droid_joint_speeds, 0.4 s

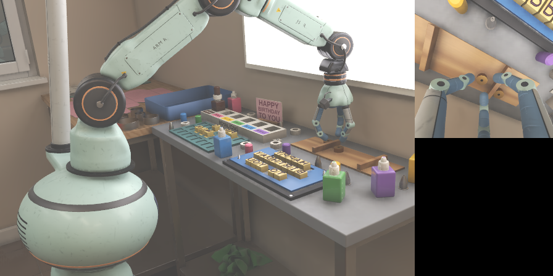R joints 16 41 73 3 57 -105, 569 -173 59, 1 0 -100, 5 100 0, 40, tips 0 -28 146, 24 14 147, -24 14 147. Torso joints 259. Base. Camera -303 -1029 471, 45 84 -31, 86 -50 -9

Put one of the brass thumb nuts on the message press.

[-0.01, 0.12, -0.15, 0.00, 0.04, -0.01, 0.72, 0.000, 0.000, 0.000, 0.000, 0.000, 0.000, 0.000, 0.000, 0.000, 0.000, 0.000, 0.000, 0.000]
